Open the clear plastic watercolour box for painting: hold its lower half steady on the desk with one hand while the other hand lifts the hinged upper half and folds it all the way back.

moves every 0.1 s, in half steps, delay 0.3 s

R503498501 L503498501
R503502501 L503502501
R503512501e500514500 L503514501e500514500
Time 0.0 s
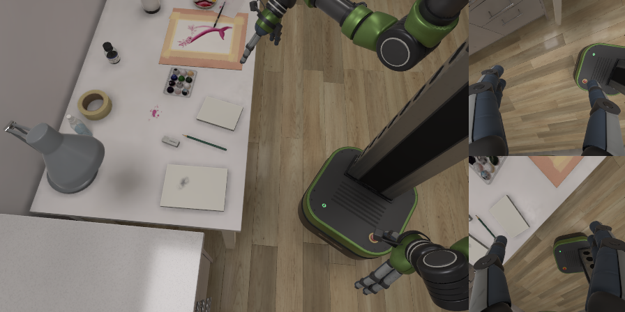C566 R515697429483599501572512568126t500425646i512574647m488574647e592633375 L578696264475597495552518584126t500575645i512426647m488426647e660629291

R503528501e500530500 L503528501e500530500
R503544501e500546500 L503546501e500546500
R503560501e498554501 L503560501e500554500
R503566501e498556501 L503568501e499556498
R503564501e498556501 L503564501e500556500
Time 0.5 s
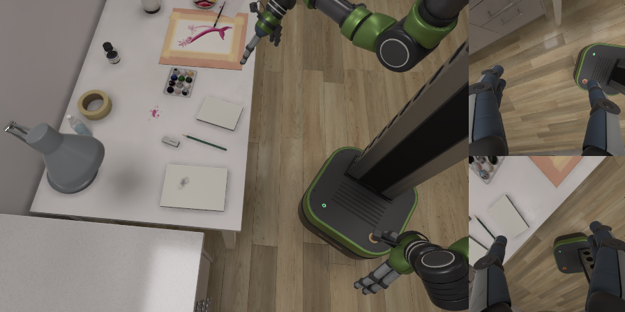C566 R515699429483599501572512568126t500425646i512574647m488574647e592635375 L578698264475597495552518584126t500575645i512426647m488426647e660630291

R503558501e500556500 L503558501e500556500
R503556501e500556500 L503556501e500556500
R503554501e500556500 L503556501e500556500
R503554501e500556500 L503554501e500556500
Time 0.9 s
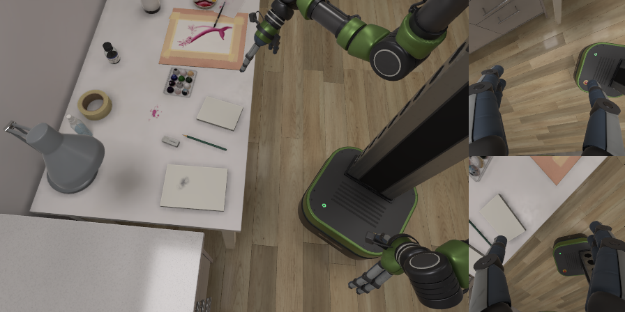C566 R515710429483599501572511568126t500425646i512574647m488574647e592646375 L578709264475597495552518584126t500575645i512426647m488426647e660641290

R503552501e500556500 L503552501e500556500
R503552501e500556500 L503552501e500556500
R503552501e500556500 L503554501e500556500
R502552499e500556500 L503554501e500556500
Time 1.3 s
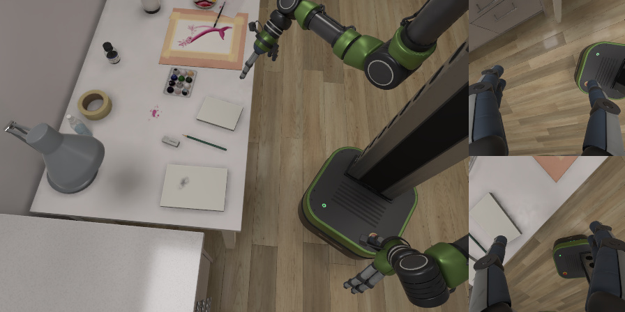C566 R515718429483599501572512568126t500425646i512574647m488574647e592652375 L578717264475597495552518584126t500575645i512426647m488426647e660648290

R502548499e500556500 L503548501e500556500
R502538499e502554499 L502538499e501554502
R503524501
L502510499
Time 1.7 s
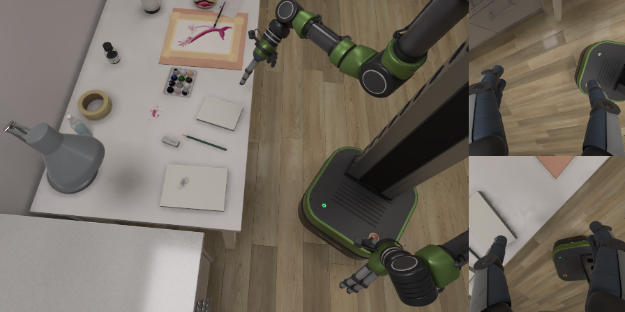C566 R515726429483599501572511568126t500425646i512574647m488574647e592661375 L578725264475597495552518584126t500575645i512426647m488426647e660656290

hold
hold
R502498492501498502500t500503500i500497500m500497500 L501502502498502501500
R500496481502496503500t500511500i500489500m500489500 L497500502495506503500
